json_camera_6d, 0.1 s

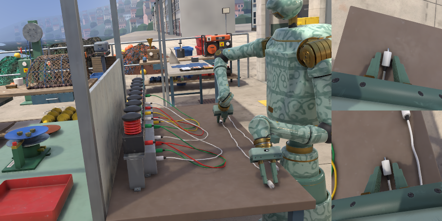R 335 59 1944, 2 65 76, 100 -8 5, 27. L 382 256 1175, 8 93 -35, -100 8 -2, 27. Base. Camera 593, -7 -96 -25
{"right": {"position": [0.335, 0.059, 1.944], "rotation": [-0.096, -0.757, 0.646, 0.995, -0.083, 0.050], "gripper": 0.027}, "left": {"position": [0.382, 0.256, 1.175], "rotation": [-0.006, -0.350, -0.937, -0.997, 0.077, -0.023], "gripper": 0.027}, "base": [0.000, 0.000, 0.000]}

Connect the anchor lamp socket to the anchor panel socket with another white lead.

{"right": {"position": [0.336, 0.065, 1.945], "rotation": [-0.096, -0.755, 0.649, 0.995, -0.081, 0.052], "gripper": 0.027}, "left": {"position": [0.382, 0.263, 1.177], "rotation": [-0.008, -0.343, -0.939, -0.997, 0.069, -0.017], "gripper": 0.027}, "base": [0.000, 0.000, 0.000]}
